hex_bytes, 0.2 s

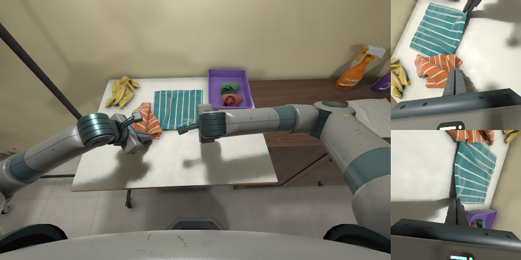R 20 590 432, -11 79 60, -8 -61 79, 2. L -191 581 358, 21 86 45, 59 26 -76, 2. Base. Head 0 56. Camera 1446, 0 83 56, 100 0 0

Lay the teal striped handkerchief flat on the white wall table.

7FB7F47F67EC7F27EFFFF7FE80E806800800800FF3800800800800800
